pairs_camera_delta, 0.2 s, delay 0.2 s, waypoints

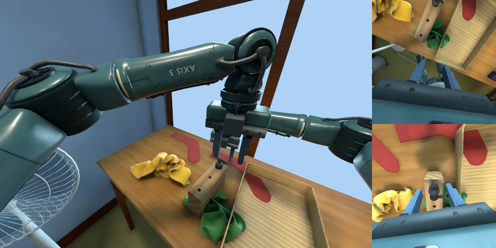R 160 141 550, 1 88 47, 87 22 -43, 59. L 101 73 295, 1 89 45, 91 18 -38, 44. Base. Camera 545, 0 -89 -46

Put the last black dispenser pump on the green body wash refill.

R: position x=-4 y=-9 z=-9 rotation rx=-0.5 ry=-15.3 rz=-7.8 | L: position x=-1 y=+0 z=-1 rotation rx=-0.1 ry=-0.1 rz=+0.1 | base forward=+0 left=+0 turn_left=+0.0
